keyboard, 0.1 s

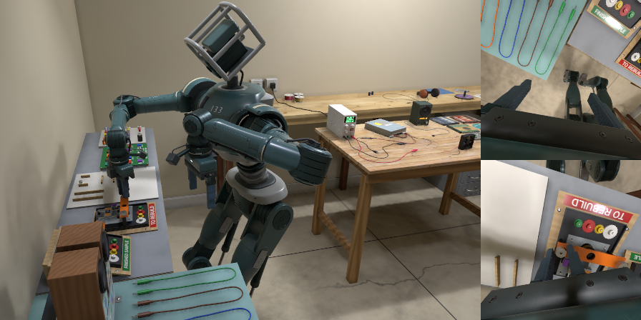R -418 680 1207, 0 100 0, 67 0 -74, 25. L -105 523 923, 0 100 0, -49 0 87, 110. Base. Camera 755, 0 41 91, 100 0 0

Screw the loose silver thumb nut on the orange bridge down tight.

R> r1 q12
